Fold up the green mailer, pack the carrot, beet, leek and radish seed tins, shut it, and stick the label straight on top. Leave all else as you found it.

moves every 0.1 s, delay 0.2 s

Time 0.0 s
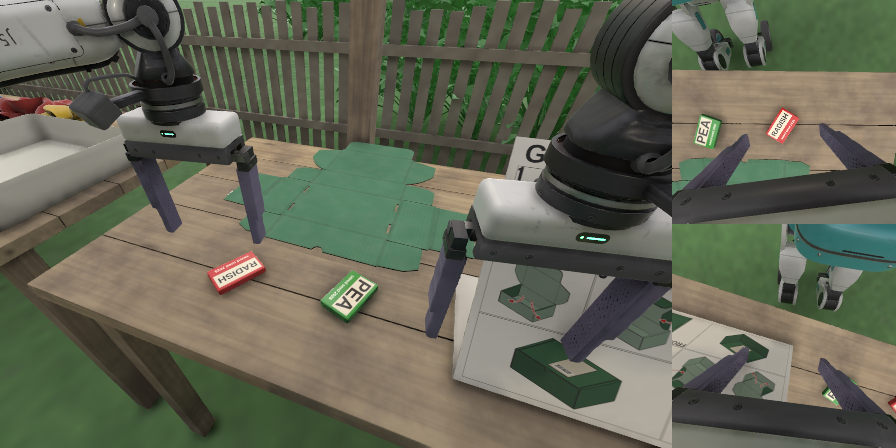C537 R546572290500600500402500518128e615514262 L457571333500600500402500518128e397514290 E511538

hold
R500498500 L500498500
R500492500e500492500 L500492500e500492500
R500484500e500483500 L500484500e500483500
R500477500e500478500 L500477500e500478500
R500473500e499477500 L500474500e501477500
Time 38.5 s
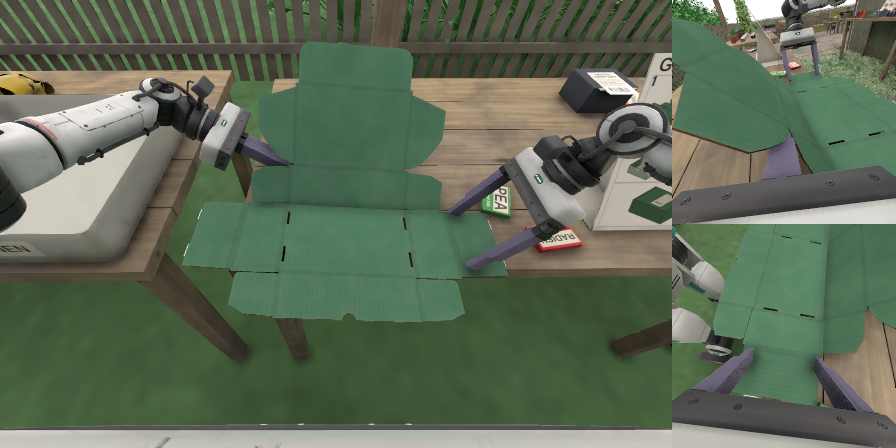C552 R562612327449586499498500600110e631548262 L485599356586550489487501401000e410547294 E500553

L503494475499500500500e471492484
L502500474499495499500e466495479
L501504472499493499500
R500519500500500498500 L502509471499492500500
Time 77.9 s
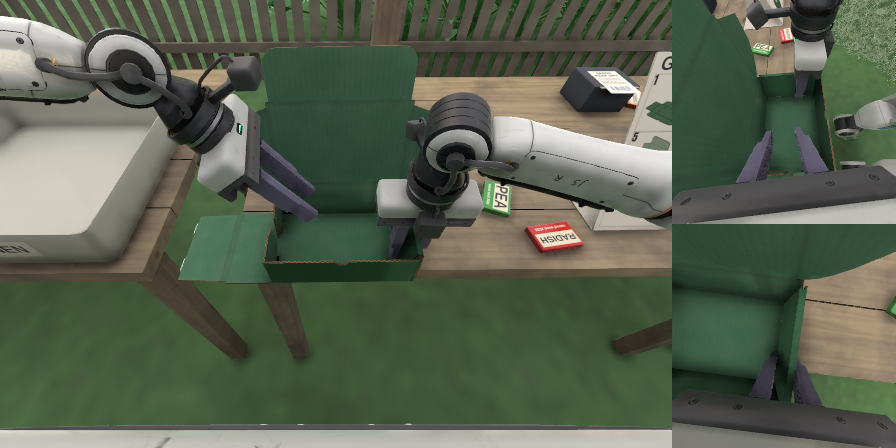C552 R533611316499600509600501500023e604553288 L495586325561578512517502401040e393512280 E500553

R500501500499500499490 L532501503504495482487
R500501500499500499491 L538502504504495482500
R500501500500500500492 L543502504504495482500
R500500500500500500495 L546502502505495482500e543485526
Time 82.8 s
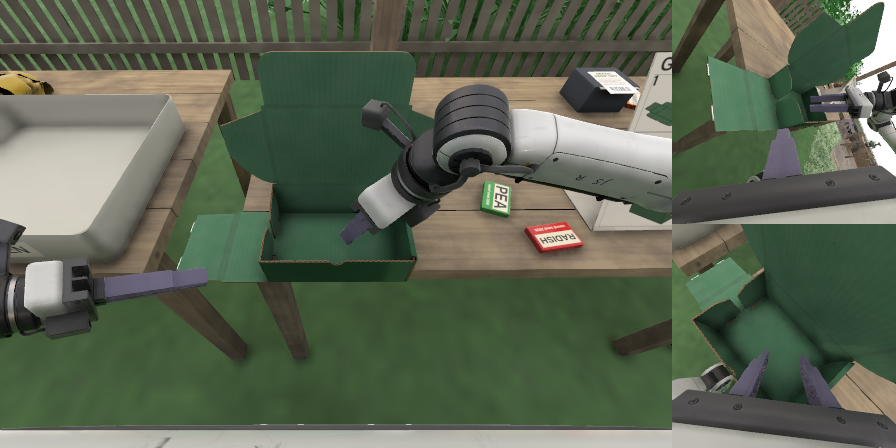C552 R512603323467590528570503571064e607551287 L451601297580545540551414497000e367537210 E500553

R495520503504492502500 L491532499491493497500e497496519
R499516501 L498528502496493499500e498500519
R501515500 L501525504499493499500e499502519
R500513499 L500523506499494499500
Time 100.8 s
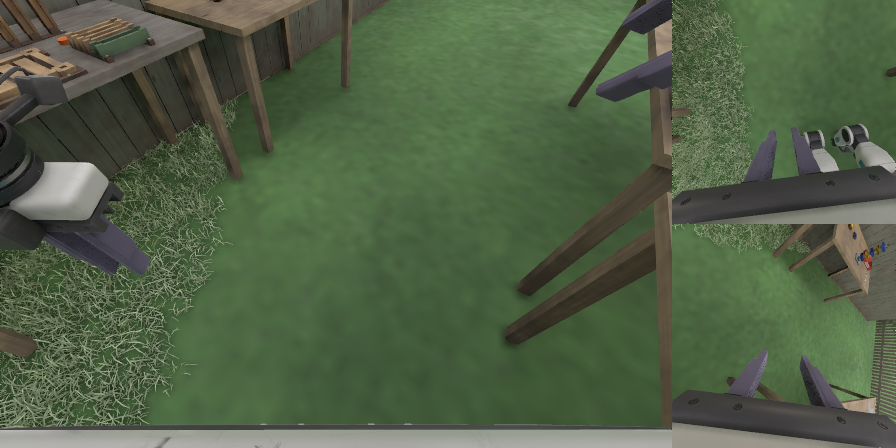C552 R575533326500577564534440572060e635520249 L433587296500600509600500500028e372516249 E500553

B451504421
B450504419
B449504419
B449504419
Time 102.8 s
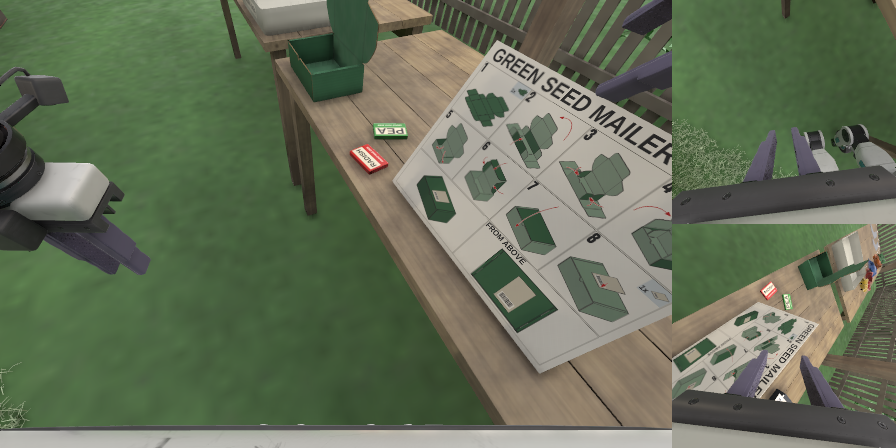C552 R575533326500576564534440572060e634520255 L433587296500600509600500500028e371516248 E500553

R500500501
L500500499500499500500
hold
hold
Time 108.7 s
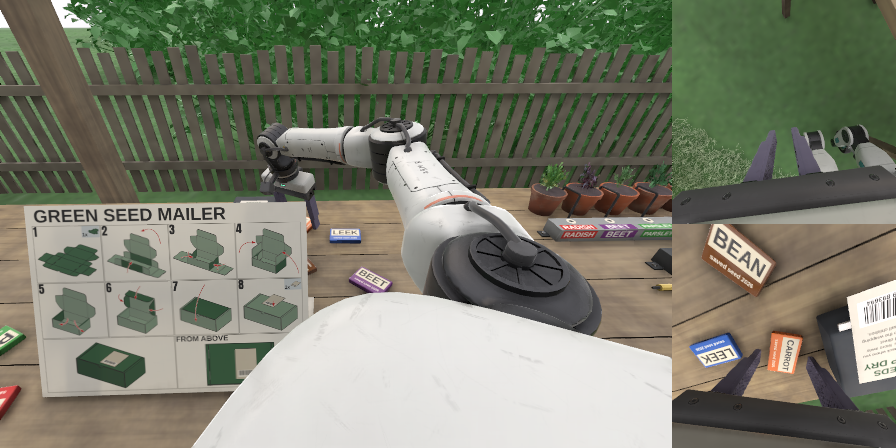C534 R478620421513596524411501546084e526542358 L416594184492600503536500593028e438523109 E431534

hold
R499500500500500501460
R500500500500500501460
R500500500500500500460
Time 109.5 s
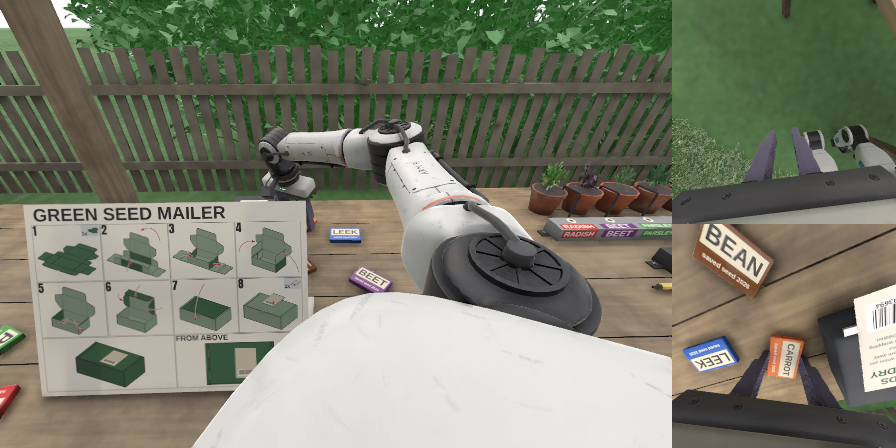C534 R478620421513596524411500546054e527542358 L416594184492600503536500593028e439523109 E431534

R500500501500500500490
hold
R500500500
hold
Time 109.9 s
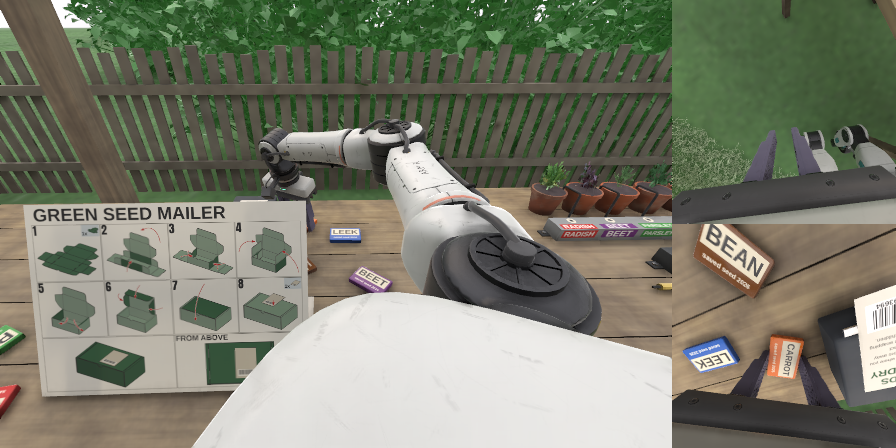C534 R478620421513596524411500546054e527542358 L416594184492600503536500593028e438523109 E431534

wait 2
R500479496
R500459490500500502500
R499454479500500505500
R498459469500500506500
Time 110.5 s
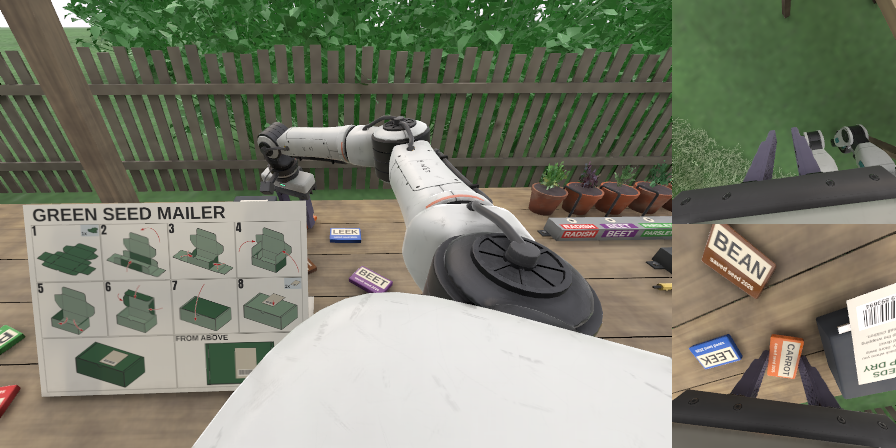C534 R478611419511596525411498546054e531540358 L416594184492600503536500593028e439523109 E431534

R498462465500499506500
R498463464499499507500
R498463464499499507500
R498462464499499507500
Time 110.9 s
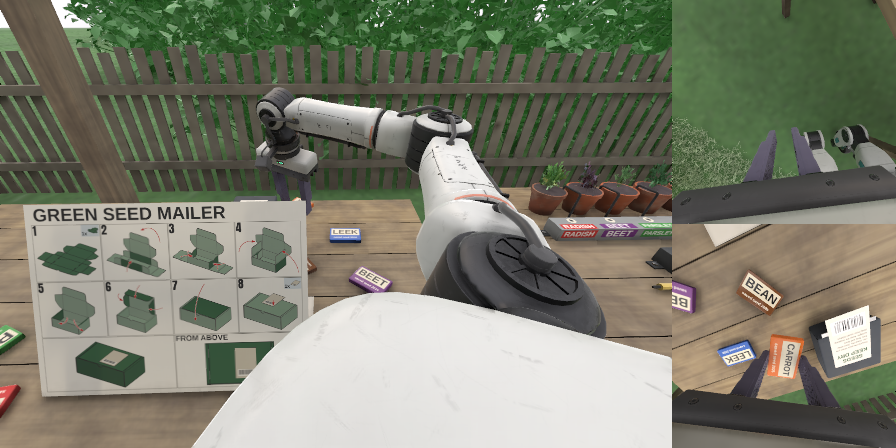C534 R477592403499597525411488545054e544538357 L416594184492600503536500593028e438523109 E431534

R497462464499499507500
R497463464499499507500
R498463464499499507500
R498462464499499507500
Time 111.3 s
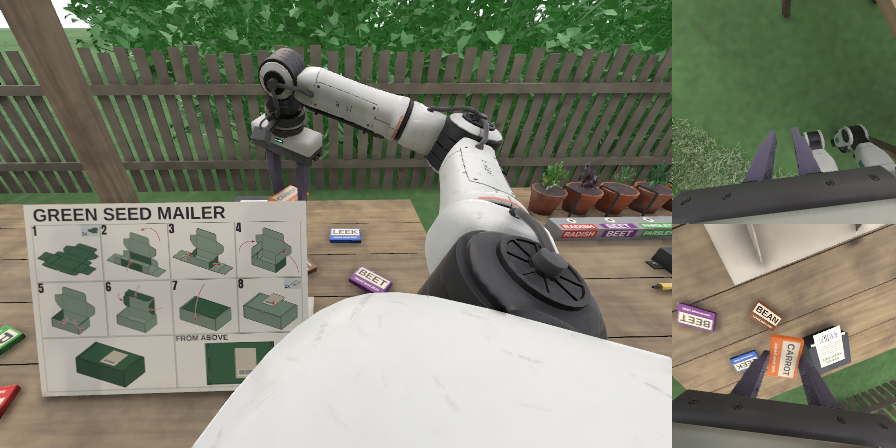C534 R476575387488596525413478543054e551538355 L416594184492600503536500593028e438523109 E431534

R497462464499499507500
R496462464499499507500
R496462463499499507500
R497463464500499507500
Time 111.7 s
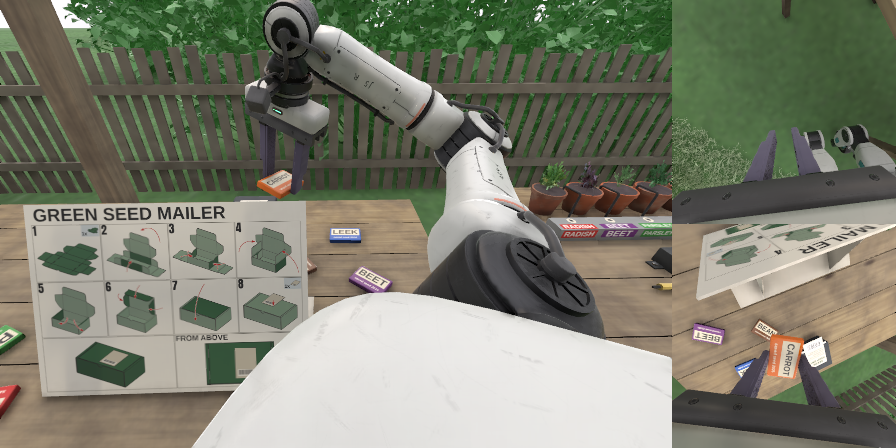C534 R475558372477594525415468542054e553538354 L416594184492600503536500593028e438523109 E431534

R498470471500499506500
R498477477499499505500
R497480480499499504500e495491500
R498478480499499504500e496487499
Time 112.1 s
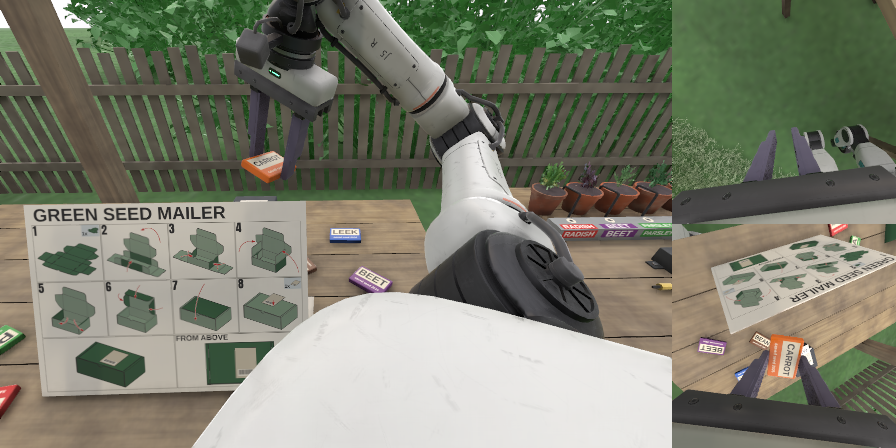C534 R475547361469592525418461542054e550535355 L416594185492600503536500593028e438523109 E431534

R498473475500499505500e496482498
R498470471500499506500e498479497
R498464467500499507500e497472495
R498461465500499507500e496471495
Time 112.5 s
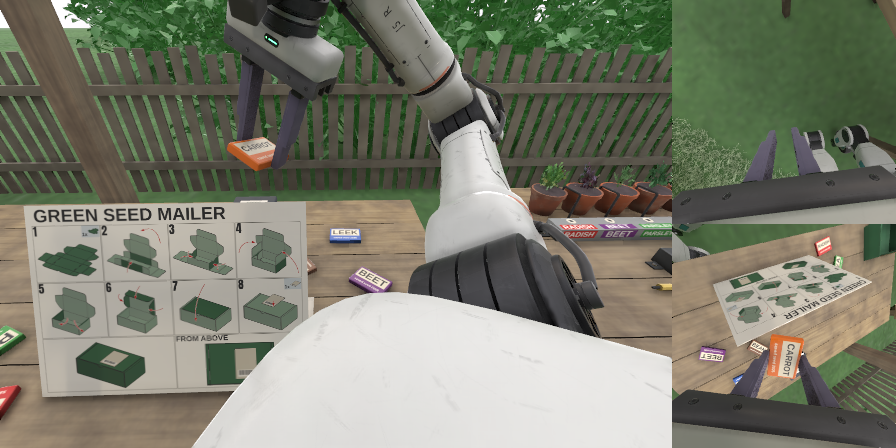C534 R474536350463589525420456541054e549528354 L416594184492600503536500593028e439523109 E431534

R497461465500499508500e494472494
R497461465500499508500
R498461464500499508500
R497462464499498508500
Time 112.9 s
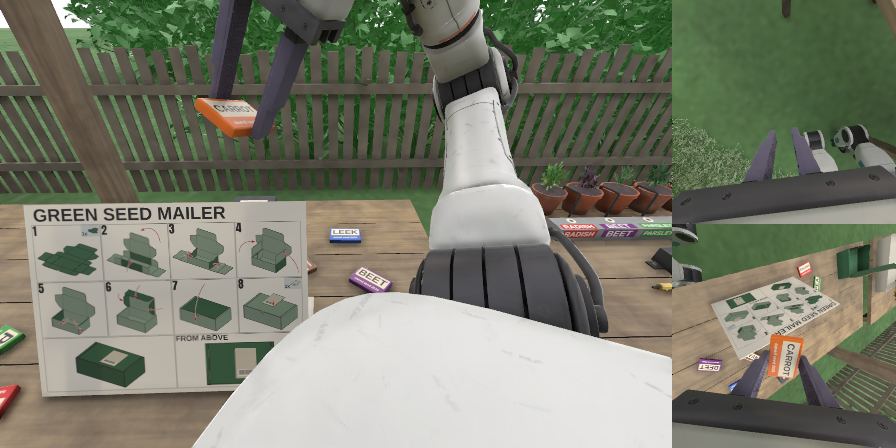C534 R473517333451584525426445539054e546515352 L416594184492600503536500593028e438523109 E431534

R490469465499498508500e486476492
R480479467500499508500e482479493
R472502481500499506500
R468525498500499503500
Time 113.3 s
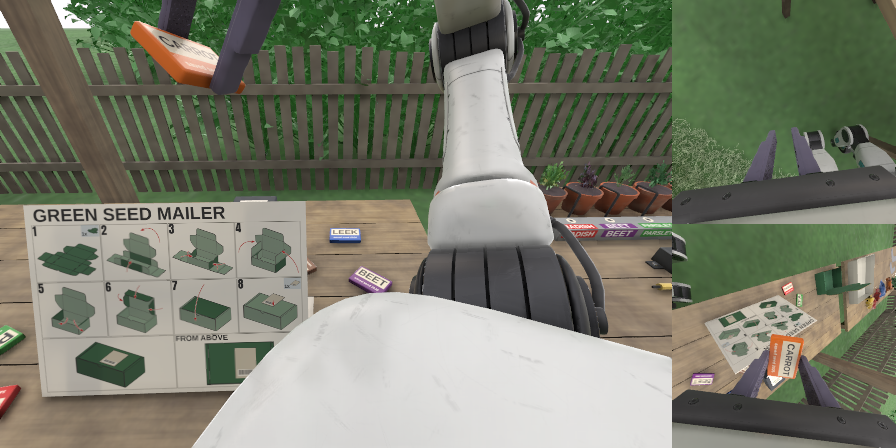C534 R467505318442578524432437538054e540504348 L416594185492600503536500593028e438523109 E431534

R467537510
R468540512500500501500
R469540512
R469540512
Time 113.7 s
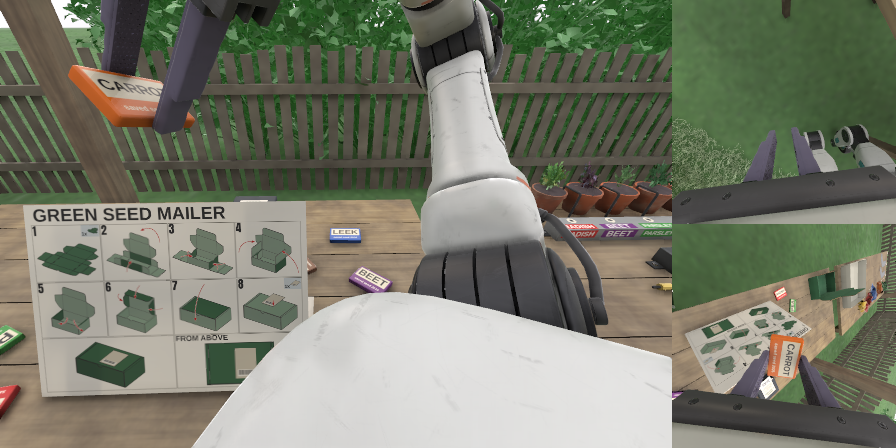C534 R454519321440577523433436538054e537509351 L416594184492600503536500593028e438523109 E431534

R469540513e497514506
R470538513e497512505
R480525509
R493510504
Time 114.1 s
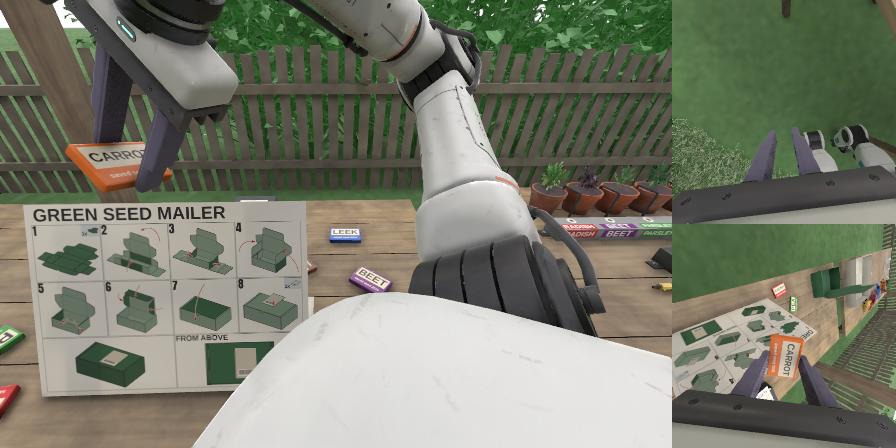C534 R441536326440577523433436538054e534515354 L416594184492600503536500593028e439523109 E431534

hold
R501500500
R500500500
B498500496
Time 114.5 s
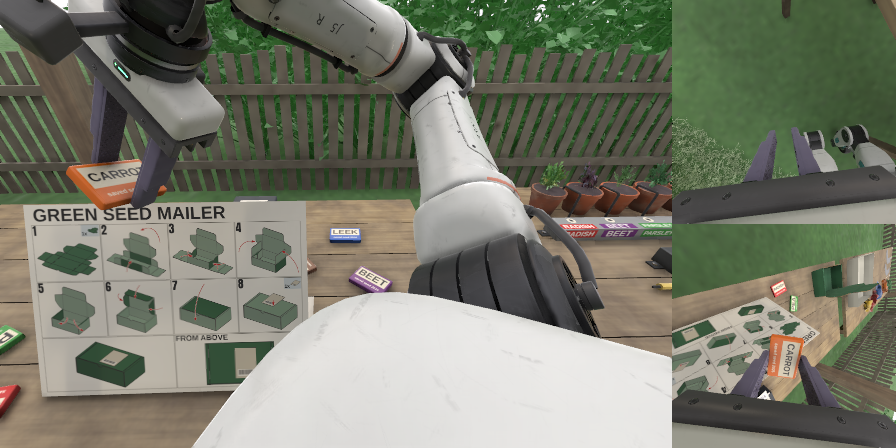C534 R439539327440576523433436538054e534516354 L416594184492600503536500593028e438523109 E431534

B492500486
B485500474
B479501463
R502499500 L501499501 B473501453
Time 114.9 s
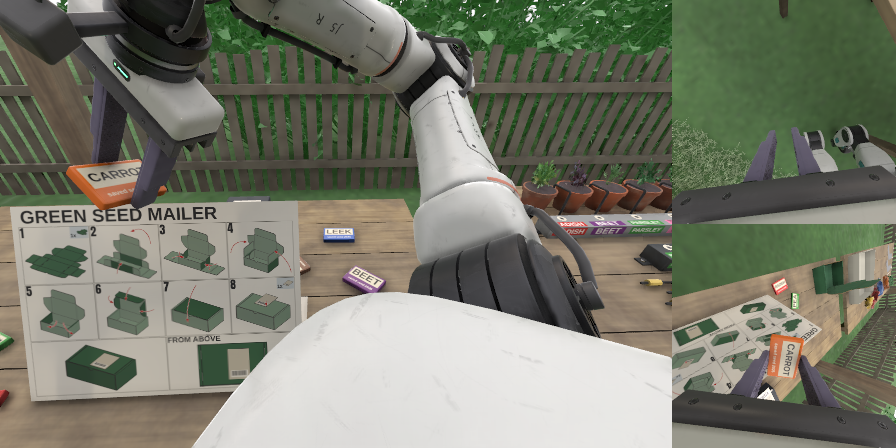C534 R439539327440577523433436538054e534516354 L416594185492600503536500593028e439523109 E431534

L500500501 B468502444
R502499501 B464502436
B461502430
B459503427
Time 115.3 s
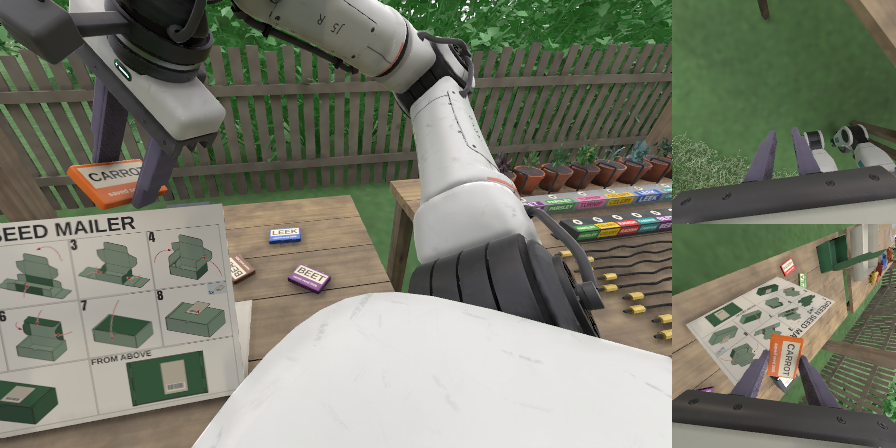C534 R439539327440576523433436538054e535516354 L416594185492600503536500593028e438523110 E431534

B457503424
B457503423
L500500500 B457503425
B459503428
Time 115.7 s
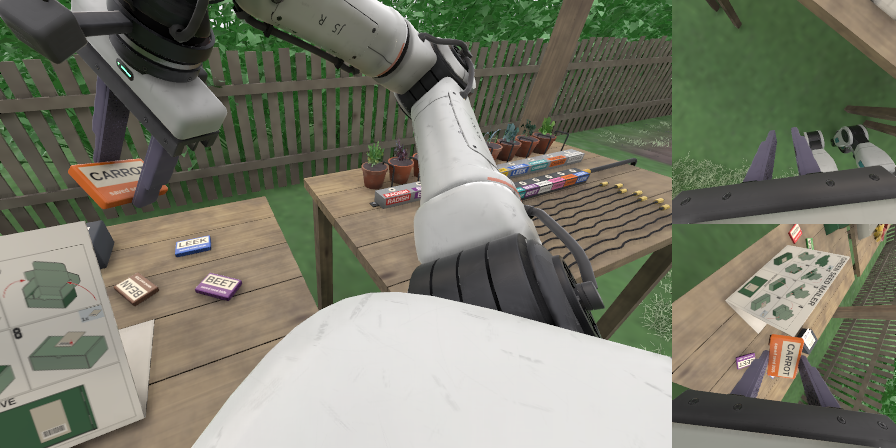C534 R439539327440576523433436538054e528516355 L416593185492600503536500593028e439523108 E431534

R500500499 B462503433
B466502439
B471501447
R499500500 B476501456
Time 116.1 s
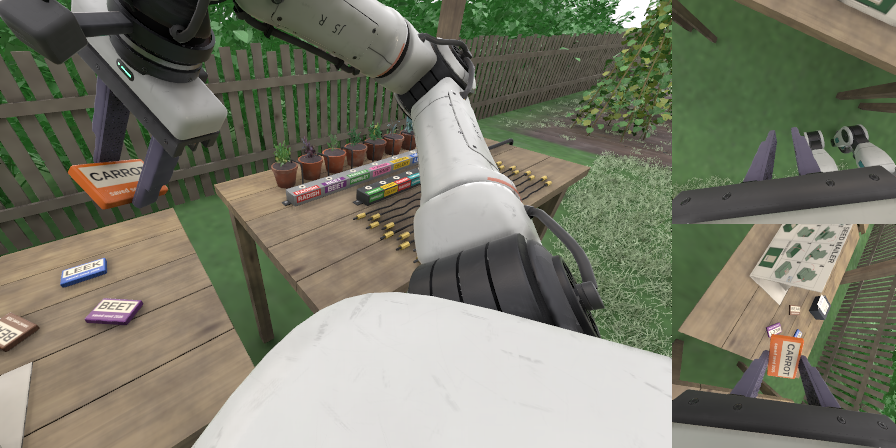C534 R439539327440576523433436538054e530516355 L416594185492600503536500593028e439523109 E431534

B481501467
R498500499 L499500499 B487501478
L500500499 B494500489
B503500492
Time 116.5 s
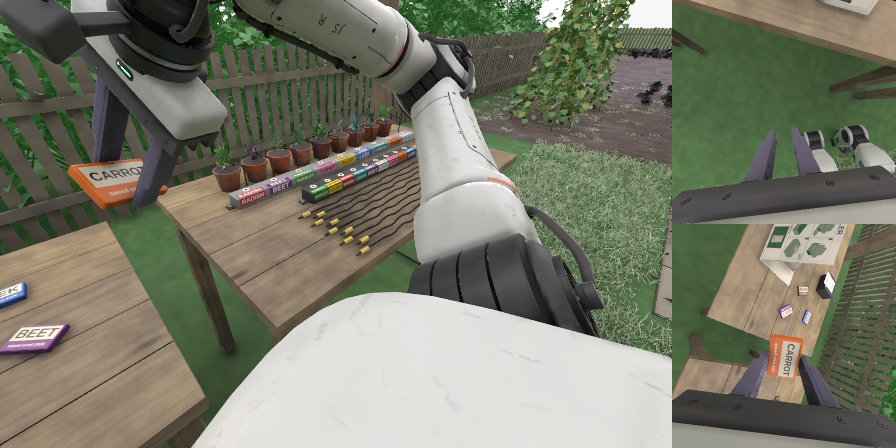C534 R439539327440576523433436538054e533516354 L416593185492600503536500593028e438523110 E431534

B514499482
B525499466
B534498451
R500501501 B541498440
